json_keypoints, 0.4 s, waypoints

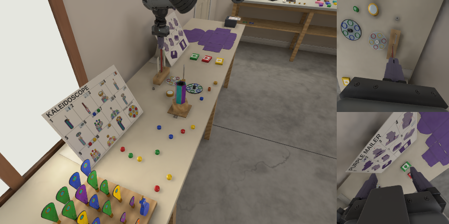R 478 -204 371, 16 -9 -98, -56 -83 -1, 94. L 474 143 232, 1 0 -100, 100 0 1, 2. Base. Camera -36 1244 778, 29 -68 -67, -92 -38 -1
{"right": {"points": [459.5, -193.1, 489.3, 510.3, -157.3, 371.9, 446.4, -251.6, 370.8]}, "left": {"points": [473.1, 143.3, 352.0, 484.9, 143.5, 232.1, 463.2, 143.5, 231.9]}, "base": [0.0, 0.0, 0.000]}

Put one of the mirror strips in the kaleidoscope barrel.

{"right": {"points": [459.9, -192.8, 489.4, 510.7, -157.1, 372.0, 446.8, -251.4, 370.9]}, "left": {"points": [443.8, 177.7, 427.8, 453.7, 177.7, 307.8, 433.7, 177.8, 307.8]}, "base": [0.1, 0.1, 0.000]}
